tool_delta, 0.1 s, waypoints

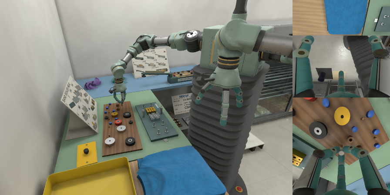R -204 584 1088, 0 100 0, -46 0 89, 10, tips 0 -12 146, 12 7 146, -11 7 147. L 244 314 508, 0 100 0, -72 0 69, 142, tips 0 82 147, 71 -41 147, -71 -41 147. Base. Camera 674, -2 46 89, 100 4 0

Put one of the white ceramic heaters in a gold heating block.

R442448483500500489490t500508496i490494494m510494494 L499499500500500500500 B500500501
